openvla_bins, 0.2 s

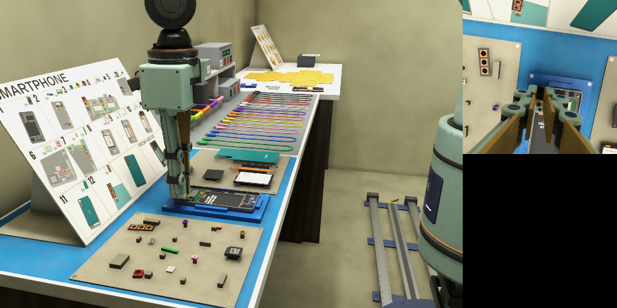R -102 62 791, 1 94 33, 26 -32 91, 11. Camera 1181, -1 -94 -35

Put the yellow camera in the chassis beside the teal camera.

128 131 130 128 128 128 13
